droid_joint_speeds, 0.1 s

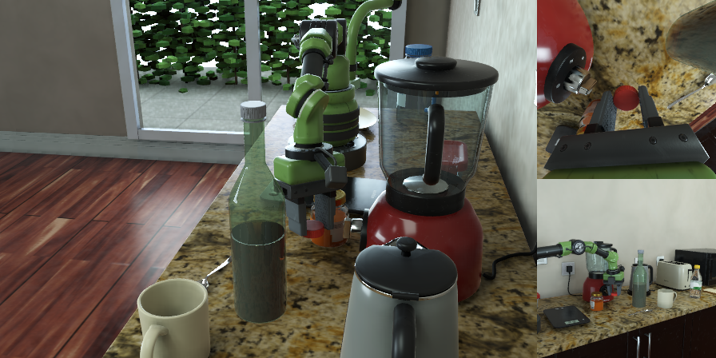R joints 68 76 37 -16 69 -57, 188 -436 914, 9 -11 -99, -51 -86 5, 36. Camera 553 -1129 1316, -49 78 -39, 85 52 -3

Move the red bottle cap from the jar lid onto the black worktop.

[0.00, 0.35, -0.20, 0.07, -0.19, 0.05, 0.66]
